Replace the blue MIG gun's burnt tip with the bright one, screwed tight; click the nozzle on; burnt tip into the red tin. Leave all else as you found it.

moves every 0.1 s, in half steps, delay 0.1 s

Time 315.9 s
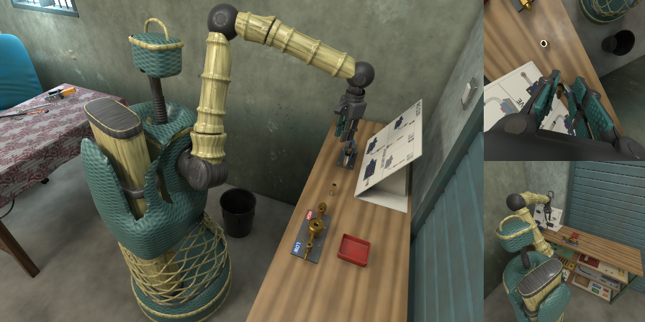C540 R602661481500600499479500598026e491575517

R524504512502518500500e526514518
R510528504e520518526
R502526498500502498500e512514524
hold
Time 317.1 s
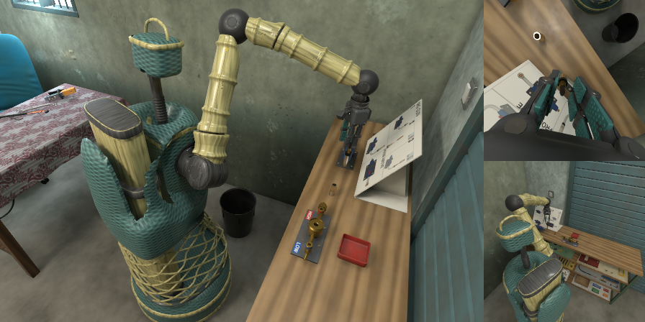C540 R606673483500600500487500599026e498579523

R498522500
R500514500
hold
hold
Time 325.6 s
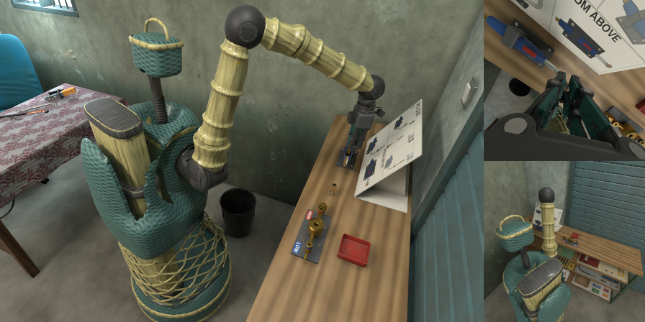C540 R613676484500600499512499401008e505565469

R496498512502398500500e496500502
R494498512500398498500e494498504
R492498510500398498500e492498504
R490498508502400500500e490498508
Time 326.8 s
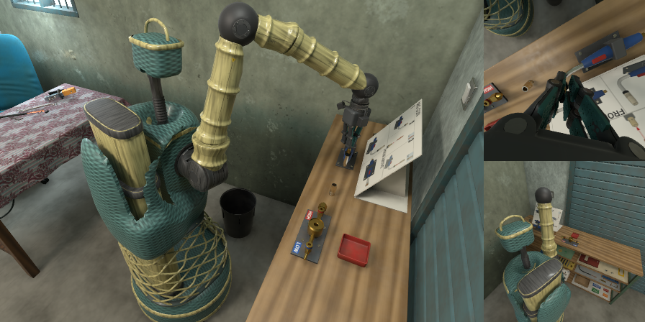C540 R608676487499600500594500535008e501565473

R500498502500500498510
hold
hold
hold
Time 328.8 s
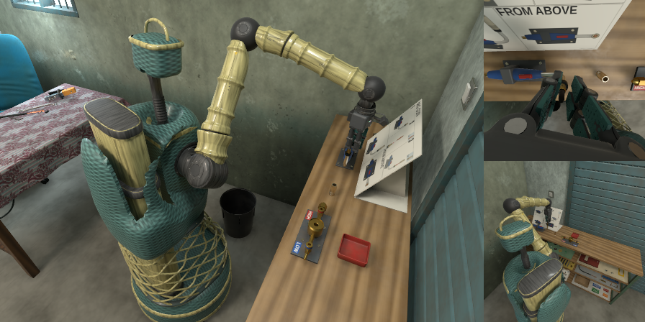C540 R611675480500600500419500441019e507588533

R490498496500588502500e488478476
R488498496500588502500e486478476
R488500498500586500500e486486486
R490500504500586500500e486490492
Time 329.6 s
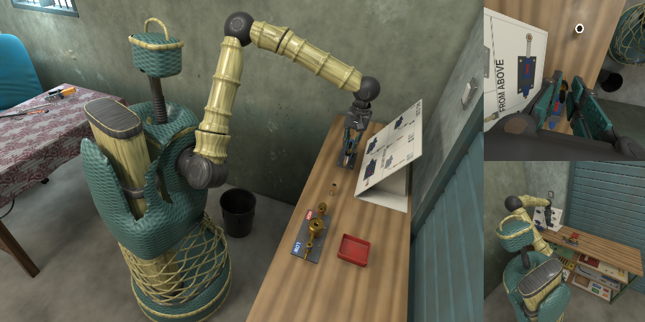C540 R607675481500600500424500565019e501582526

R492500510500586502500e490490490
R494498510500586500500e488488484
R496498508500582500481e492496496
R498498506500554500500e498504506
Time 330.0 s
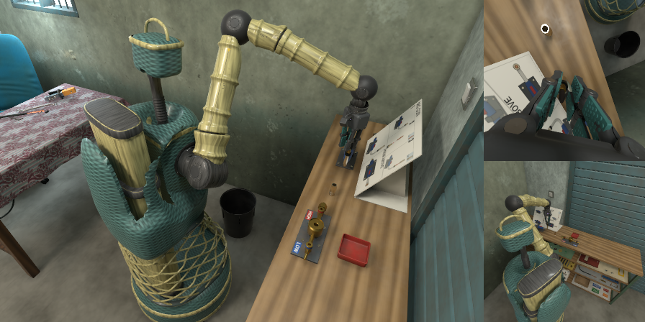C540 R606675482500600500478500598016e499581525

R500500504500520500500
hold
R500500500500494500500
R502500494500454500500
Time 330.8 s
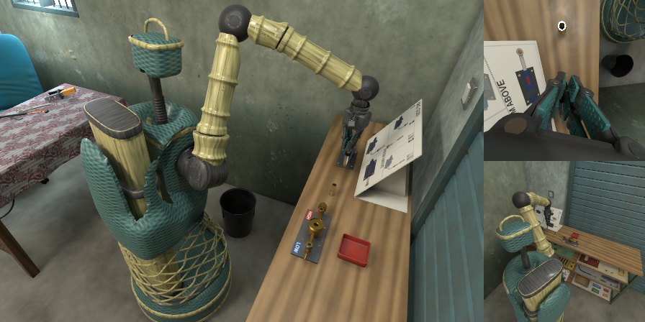C540 R607675480500600499420500560008e499571504

R514500496502382498500e509464366
R514500500502382498500e513472366
R514498502502384498500e517482368
R514498506502388500500e517492400
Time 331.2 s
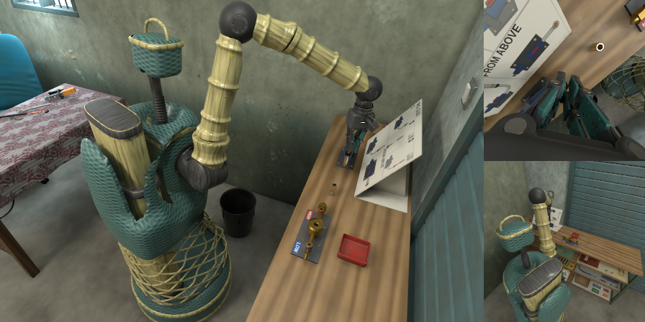C540 R610675480500600499403499475008e502565477

R512498508502392498500e515498446
R510498510502394498500e510500478
R508498512502394500500e508502488
R504498514502394500500e506502490
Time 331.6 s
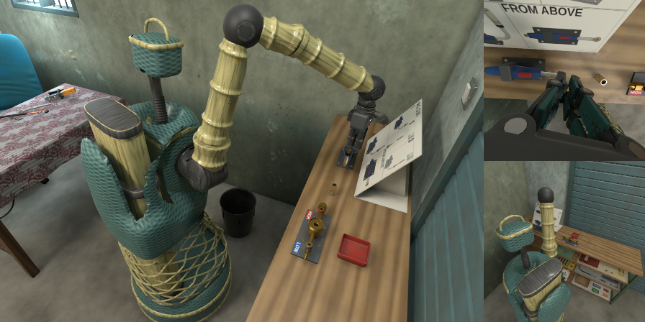C540 R613675482500600499453499412008e505565470

R502498514502394498500e502500494
R500498514502394498500e502500496
R498498514502396500500e500500498
R494498512502398500500e498498500
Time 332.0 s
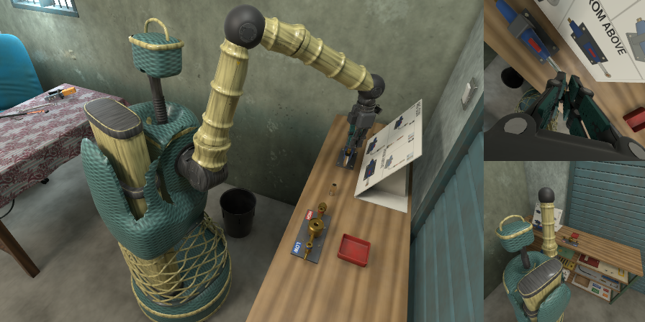C540 R613675484500600500532500405008e505565469

R492498512500400500500e494498502
R490498510500398500500e492498504
R490498508502400500500e490498508
R488498506502402500500e488498510
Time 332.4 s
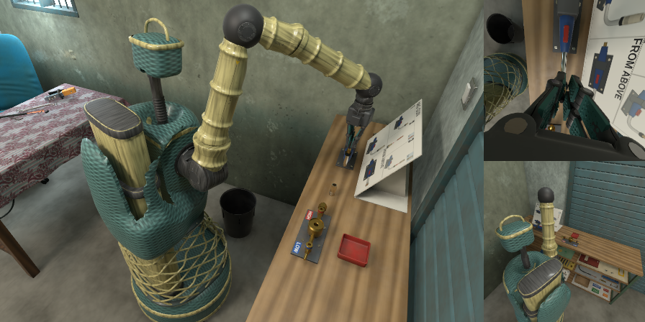C540 R611675487500600500589500454008e503565471

R488498504500402500500e488498512
R488498500500402500500e488498512
R488498500500406500500e488498512
R492498500500440500500e492498508
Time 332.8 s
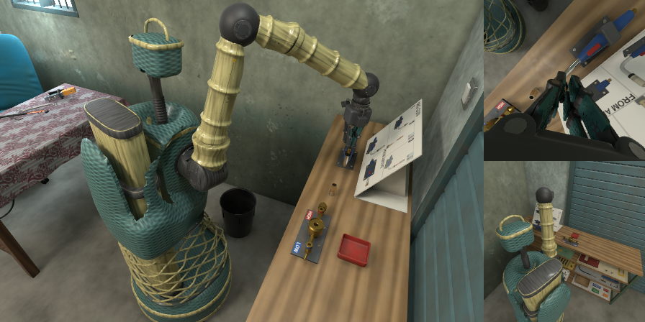C540 R608675487500600500597500526008e501564473

R498498500500478500500e496500504
hold
hold
R500498500500500498511
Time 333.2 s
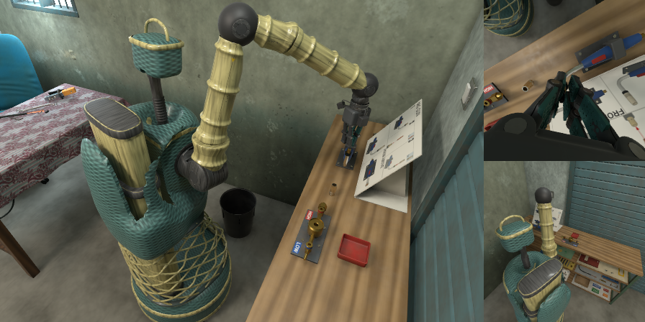C540 R608675487499600500594501535008e501565474

hold
hold
hold
R500500502500506500500
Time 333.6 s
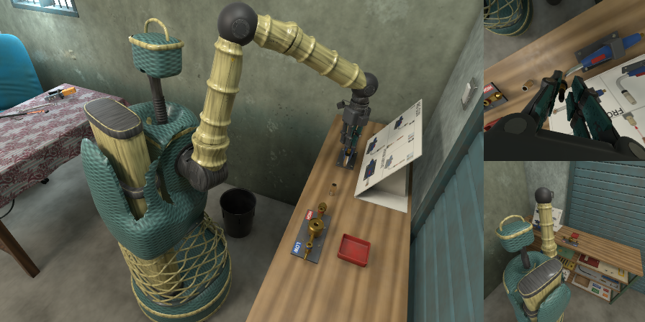C540 R608675487500600500594500535019e500564474

R504500502500546502500
R510500502500592502500
R514502502498612502500e503524624
R514500498498616500500e507532628
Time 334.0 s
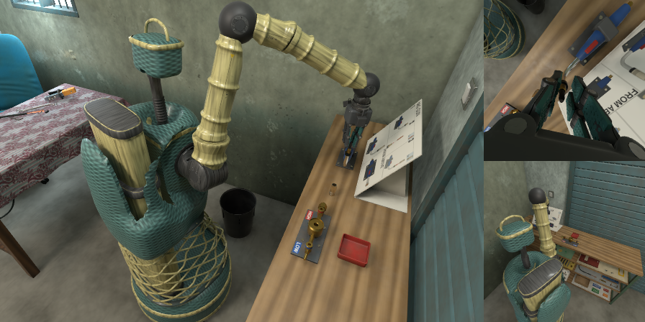C540 R610675487499600500598501478019e501567491

R512500492500618500500e509538618
R510500490500618500500e513544608
R508500488500616502500e517548600
R506500488500616502500e519550596
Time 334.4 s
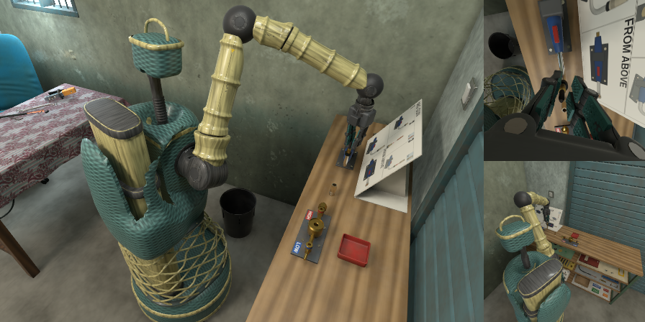C540 R612675485500600501544501410019e503577515

R502502486498616502500e519552590
R498502486498616502500e519554582
R496500486500606500500e517550568
R494500488500596500500e508526534
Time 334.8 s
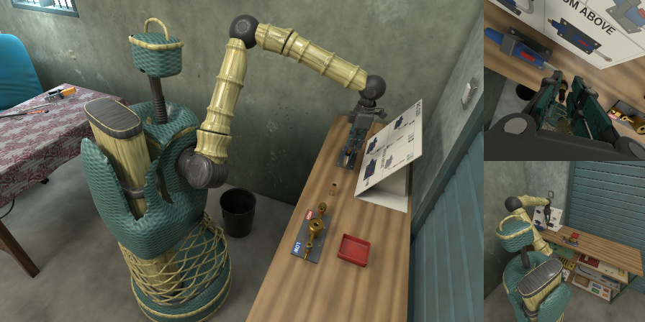C540 R613675482500600500460501408019e508588533

R492500490500592502500e500506506
R490498492500590502500e492486484
R490500494498588502500e488480478
R490498496498588500500e488484482
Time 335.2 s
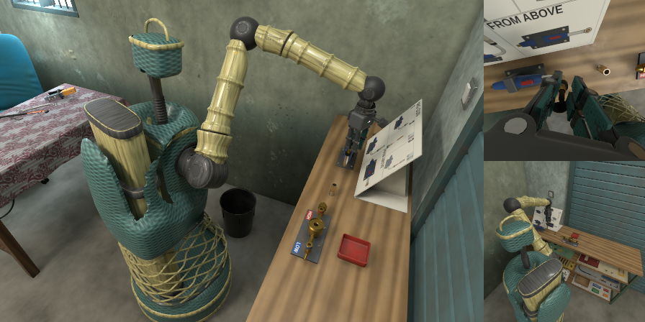C540 R611675480500600500411500455019e506587531

R490500498500588500500e488488488
R488500500500586500500e488490492
R488498500500586500500e486484482
R488498504500588500500e486484480
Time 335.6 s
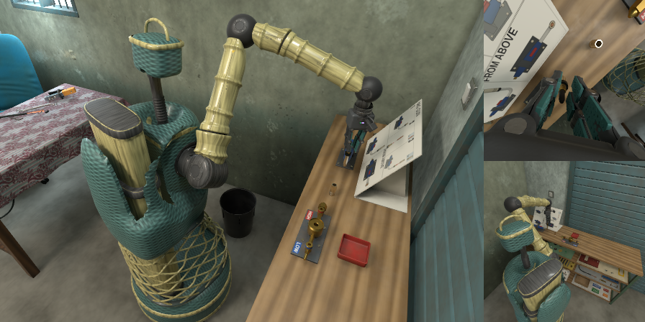C540 R609675480500600500402500520019e504584528

R490498504500588502500e488488488
R492498506500586500500e490492492
R492500508500586500500e486490486
R492500510500586500500e488488484
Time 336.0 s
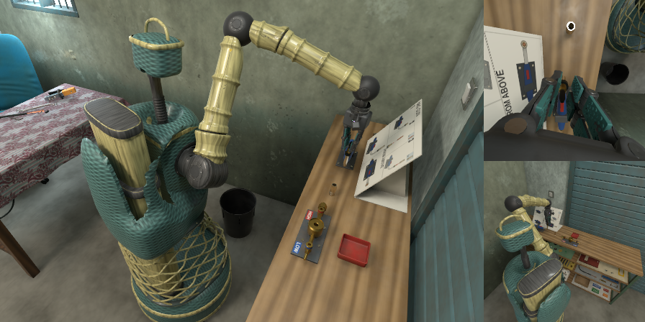C540 R607675481500600500435500576019e501581526

R494498510500586500500e490490490
R496498510500582500481e494500502
R496500506500554500500e498506508
R498500502500520500500
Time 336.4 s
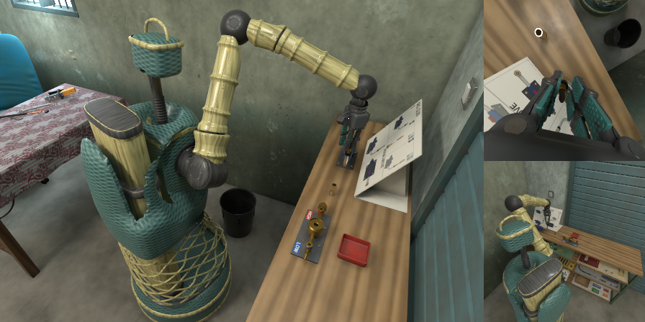C540 R606675483500600500486500599009e499581525

R500500500
R500500500500494500500
R502500494500454500500
R504500490500408500500
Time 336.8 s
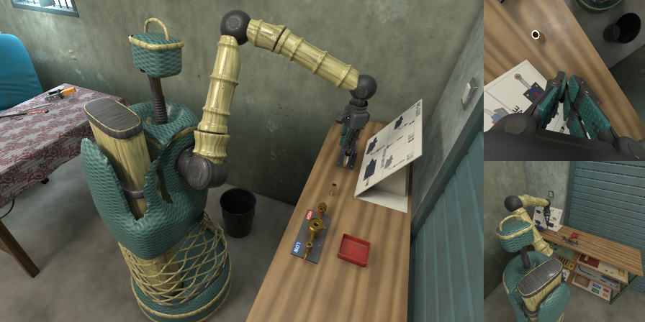C540 R606675482500600499473501596008e499579522

R506498488502386500500
R510498490502384500500
R512498492502384498500e503458374
R512498494502382498500e507464366
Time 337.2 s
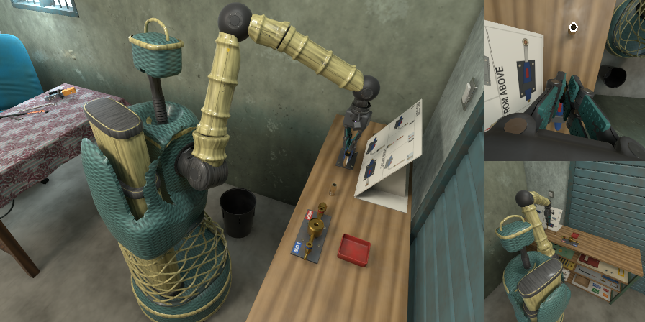C540 R608675480500600499409500541008e499569498

R514498498502382498500e513472366
R514496502502384500500e517480368
R514496506502388498500e517490400
R512496508502392498500e513498446
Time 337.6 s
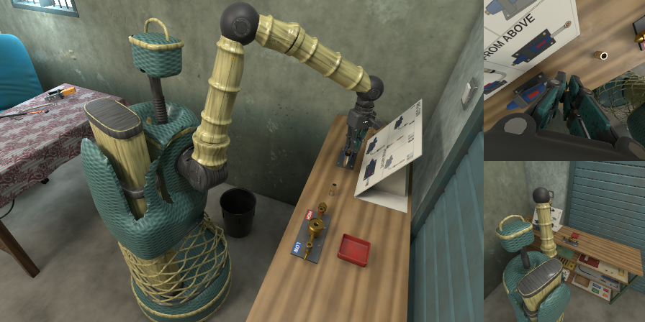C540 R611675480500600499411499455008e503565473

R510496510502394498500e510500476
R508496512502394500500e508500488
R506494512502396498500e504500492
R502494514502396498500e502500494
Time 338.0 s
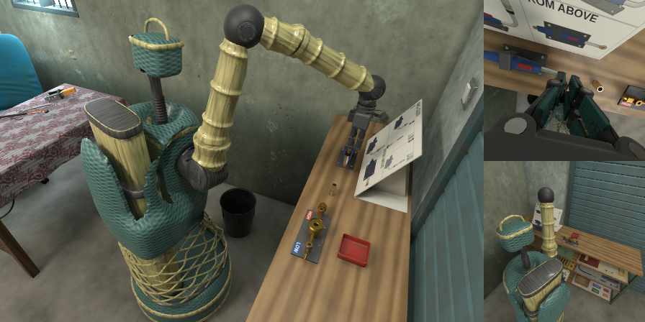C540 R613675482500600499471499404008e505565470

R500494514502398500500e500500496
R498494512500398500500e498500498
R496494512500398498500e496500500
R494494512502398500500e494498504
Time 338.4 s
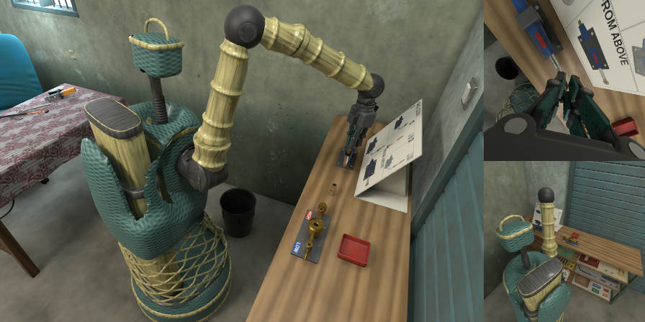C540 R612675485500600499548499412008e505565470

R492494510502398500500e492498508
R490494508500400498500e488498508
R488494506500402498500e488498510
R488494504500402500500e488498512
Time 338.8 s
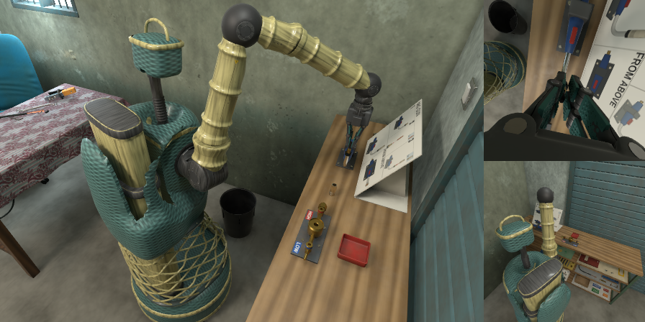C540 R610675487500600500595500470008e502565471

R488494502500402500500e488498514
R488498500500406500500e488498514
R490500498500436500500e492500510
R494500500500474500500e496500504
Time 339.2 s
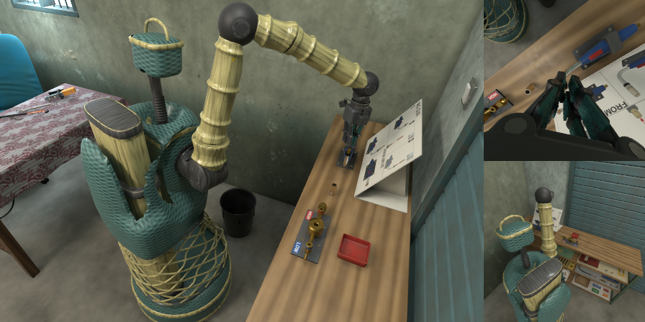C540 R608674487500600500594500533008e500564474

hold
hold
R500482498e492500508
R498468492500502500500e484498516
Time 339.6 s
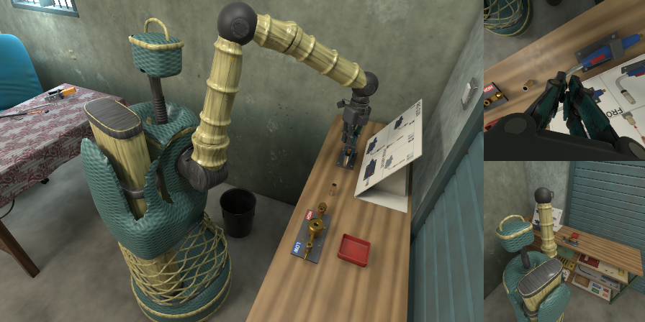C540 R608673487500600500594500535008e499564475

R494470468500506500500e482498516
R493484438498512500500e484498518
R489498414500516500500e490502536
R487504404500520500500e499510562
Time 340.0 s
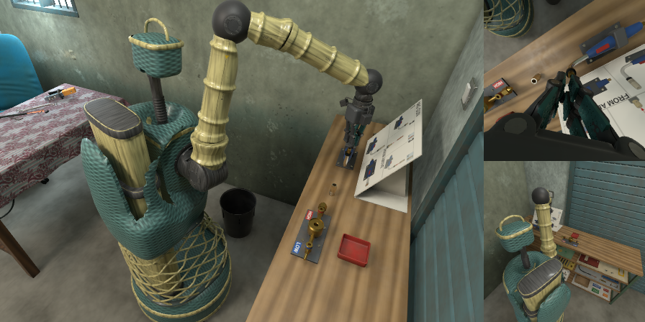C540 R607669474500600501596500527008e496564479

R485508402498522502500e511518576
R487510400496524502500e527524580
R489514398498526500500e541528576
R487514400498526500500e553532573
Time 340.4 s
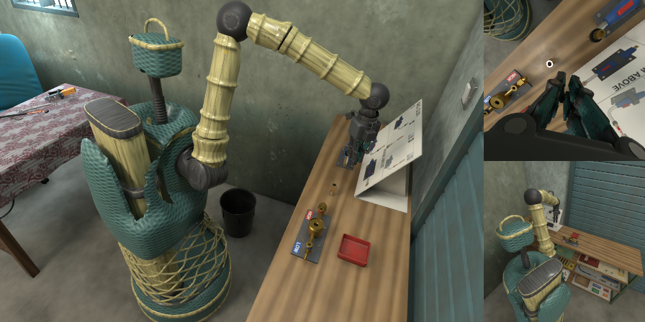C540 R604671452500600501600500509008e501568494

R485514400498526502500e563536561
R487514400498526502500e560526523
R487516398498526500500e548512483
R487516396498526500500e542504464
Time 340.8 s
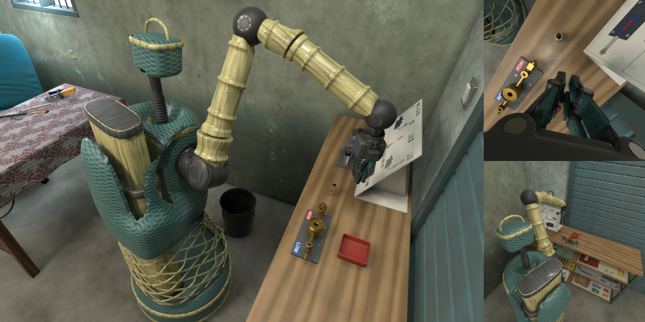C540 R601674430500600501599500490008e513573498

R485516398498526500500e542502456
R487518402498524500500e542504452
R487522402498522500500
R487524404498522502500
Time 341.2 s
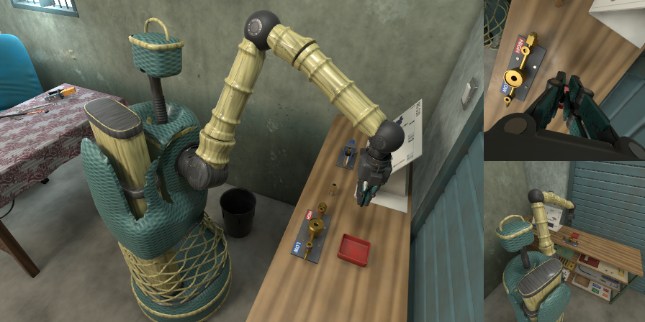C540 R598678408500600501596500472008e521573487

R489526418498518502500
R493528438498512500500e532510464
R496532468e526510480
R498534490498502500500e518508490
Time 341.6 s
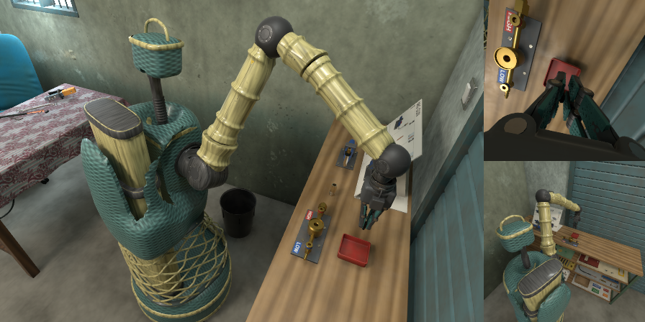C540 R596684394500600501593500463008e529575478

R500522500e510504496
Re504500500
hold
R498500500
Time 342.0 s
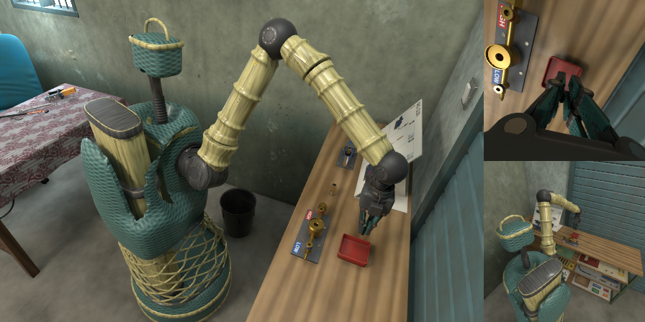C540 R596687394500600500593500462008e530576478

R498504500502500498500
R494522500510500496500e508502482
R490544500520500492500e520508466
R492562500528500488500e527510444
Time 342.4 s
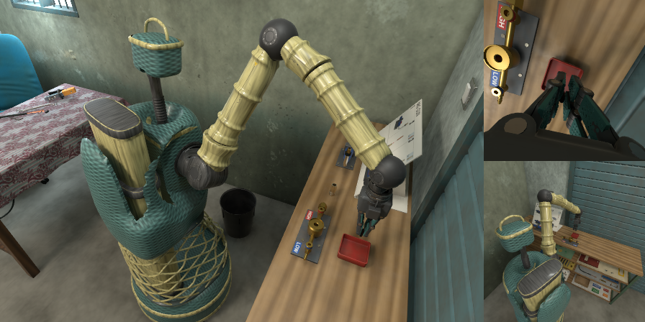C540 R595692394503600507593500462008e532576474

R494568502532500486500e531514432
R496560502528500488500e535516440
R500548502522500490500e534520456
R500536504512500494500e532520480
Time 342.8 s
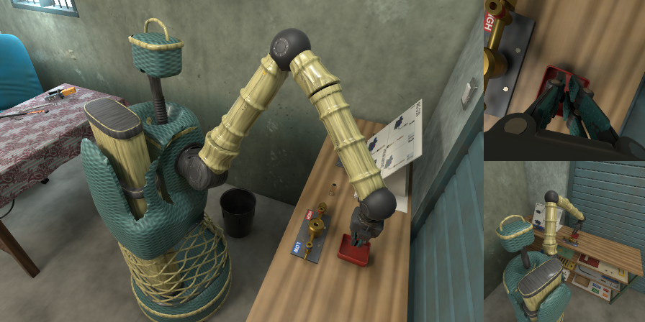C540 R595705394511595528593500462008e539580462

R498526502504502498500e526516496
R498512502e514510500
R498502500500500500500e506504500
Re502502500
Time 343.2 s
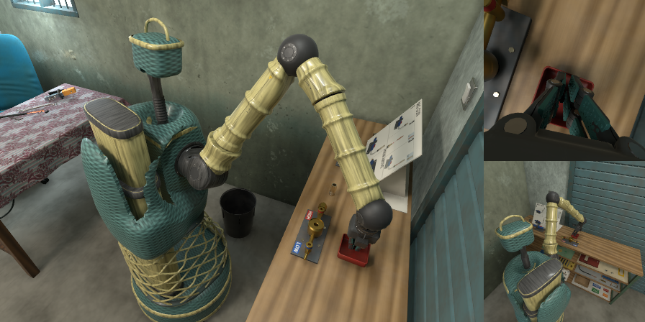C540 R595709394512595530592500462008e543582461

hold
R500500502500500500517
hold
hold
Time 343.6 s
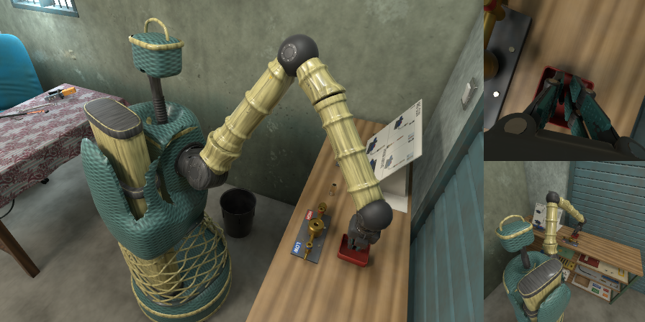C540 R595709394512595530592500462026e543582461

hold
hold
hold
hold
R498470500
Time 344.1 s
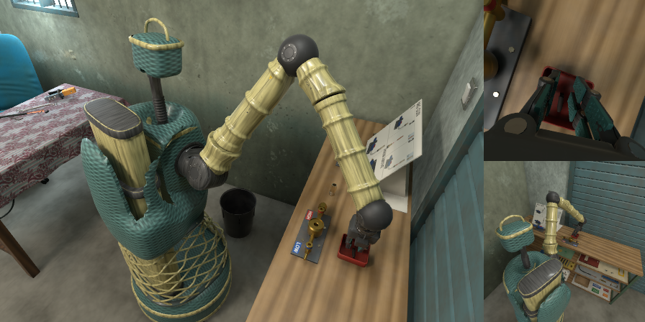C540 R595709394512595530592500462026e543582461

R498440500e478486524
R500414506498494500500e472482538
R504400516498486500500e464480544
R510402532498482502500e461482550
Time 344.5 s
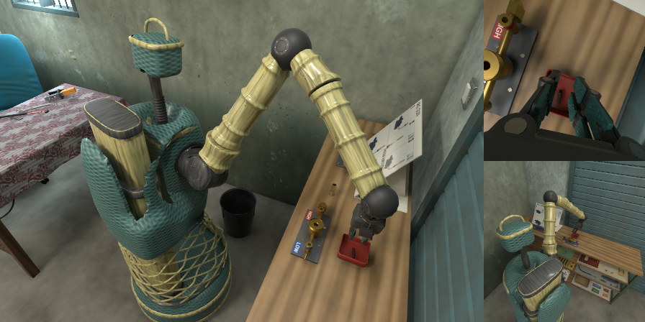C540 R595692396511595529594500467026e536578469

R515412548496482502500e463486556
R521426568496482502500e467490562
R525440584496480500500e471494566
R527460592498480500500e475500566
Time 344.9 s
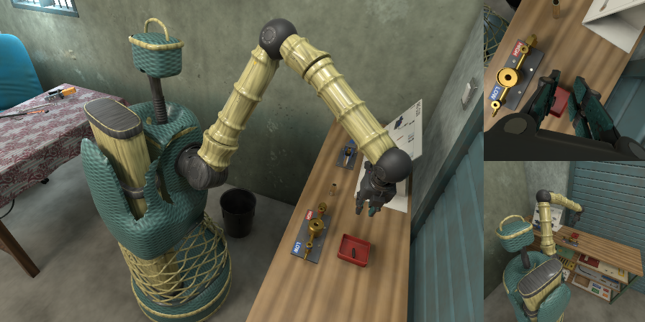C540 R600676410506596527598500480026e529576483

R529472596498480502503e479504562
R531482598496478500503e481506560
R531490600496476500500e483508558
R531494600496476500500e485510554
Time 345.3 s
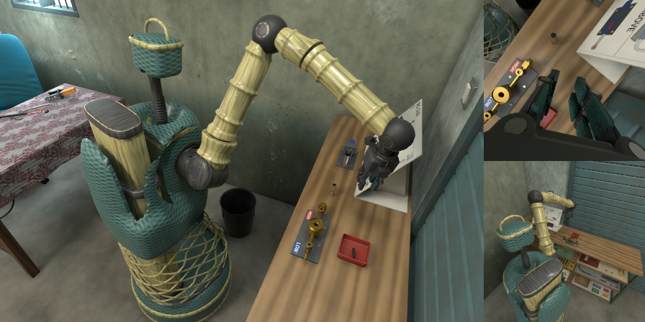C540 R606671432501597525600500497029e525577497

R531498598496476500500e487512552
R531498600496476498500e487514552
R533498600496476498500e489514550
R535498598496476498500e494516544
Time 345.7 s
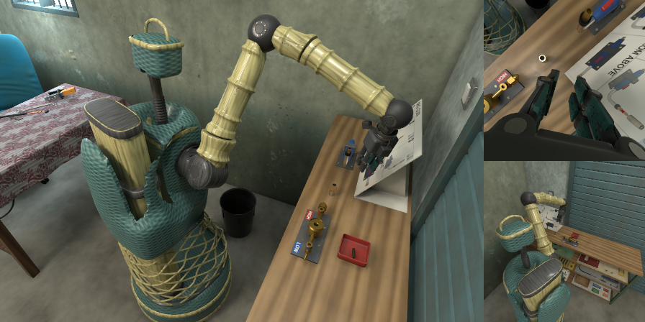C540 R614671454496598520599500516029e522581509

R537498596496476498500e496516540
R539498596496476498500e498518538
R541498598496474498500e502520536
R543498596496474498500e506520532
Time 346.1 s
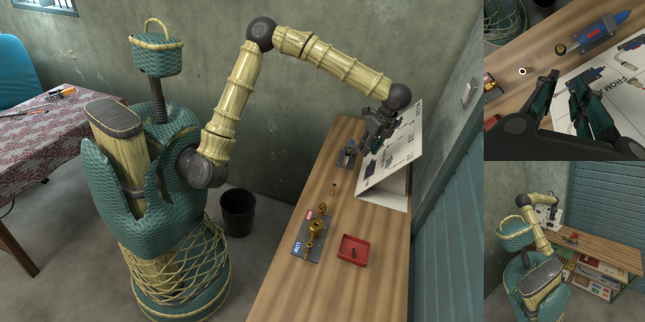C540 R622671475494599515594501534029e522585518

R545500594496476496500e508520530
R547498592496476496500e510522528
R547498592496474496500e516524526
R551498591498474496500e520524522
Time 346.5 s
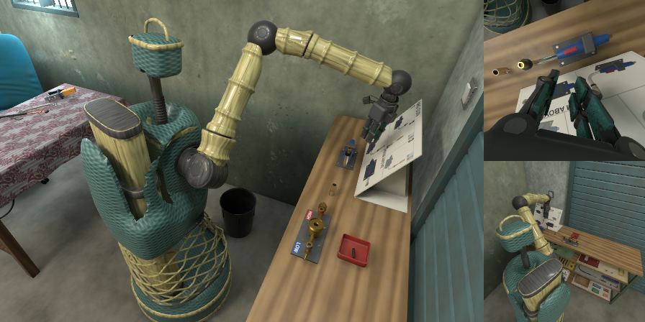C540 R633671496493599510585501552029e524590525

R553498589498476496500e526526520
R555498589498478496500e528528518
R557500589498476496500e532532516
R557500587498476494500e536534512
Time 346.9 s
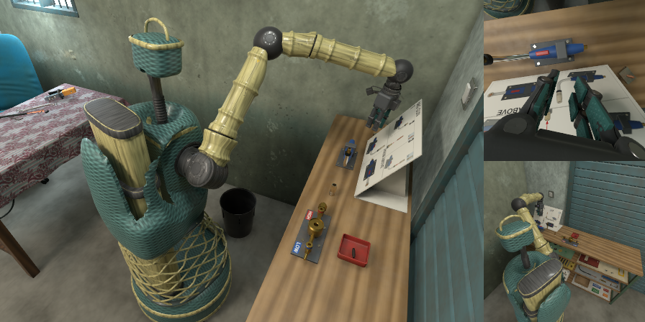C540 R645671516493600506574501567029e531597529

R557498585498478494500e538534510
R557500587498478496500e542538510
R559502587498478496500e546542508
R559512585498480494500e550548509
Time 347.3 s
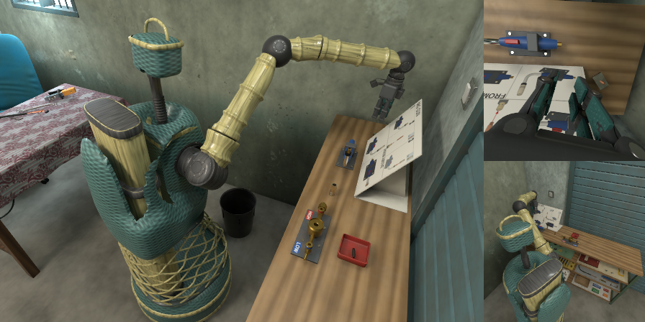C540 R657672536495600502561501579029e540606532

R557518583498482494500e550552507
R555530581500482494500e554558507
R553544575500482496500e552564509
R543564558500484496500
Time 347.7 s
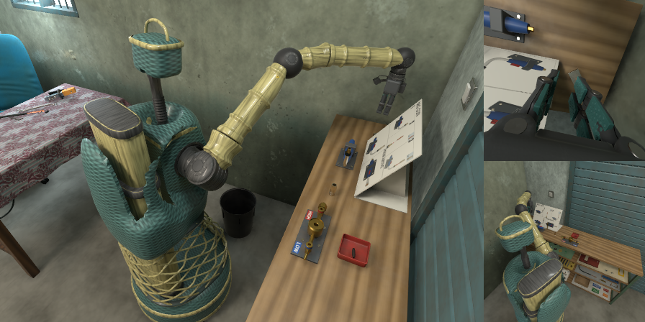C540 R669678554498600500549501587029e552619534

R532576542500486496500
R516570522500490496500
R506556506e500518514
R500530498e496510512
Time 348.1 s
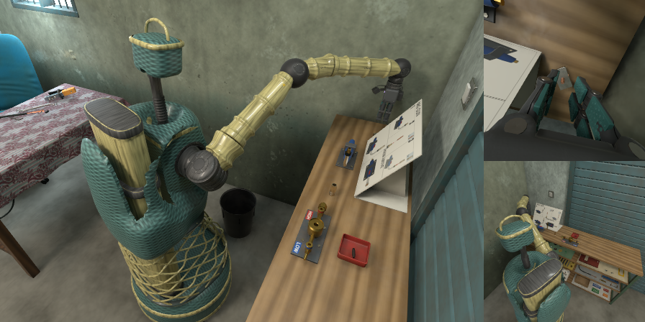C540 R674694560499600499542501591029e556628537

R498508498502500498500e496500504
Re498496500
hold
hold
